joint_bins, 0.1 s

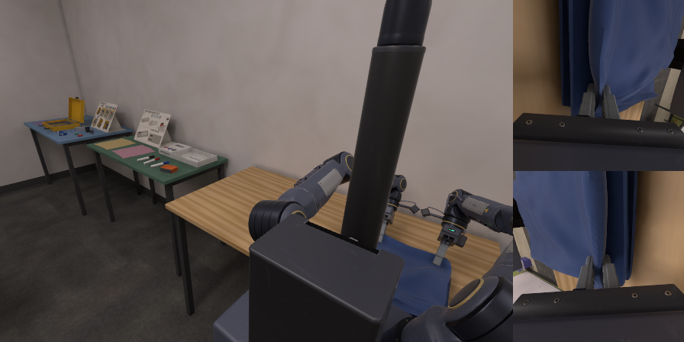R joints 11 83 44 41 133 -106 -62, 530 -128 868, -60 9 -79, 80 -1 -61, 11. L joints -4 84 19 35 -22 102 -66, 530 52 868, -60 -8 -79, -80 0 60, 9. Torso joints 562. Base. Camera -365 -76 1458, 72 58 -38, 63 -77 2

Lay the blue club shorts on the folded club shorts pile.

128 128 128 127 128 128 128 14 128 129 128 126 128 130 128 16 128 128 128 128
